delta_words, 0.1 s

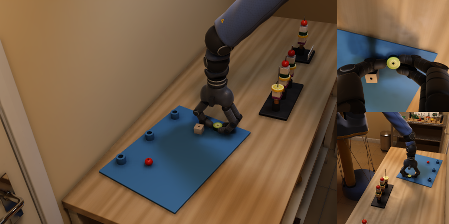R 94 886 1125, -1 100 0, 88 1 -47, 25, tips 0 -26 158, 15 23 160, -15 20 160. Base. Camera 897, -5 58 81, 100 8 0

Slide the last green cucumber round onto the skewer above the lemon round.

R up 6 close 3t500501500i500498499m500500500 B500500500
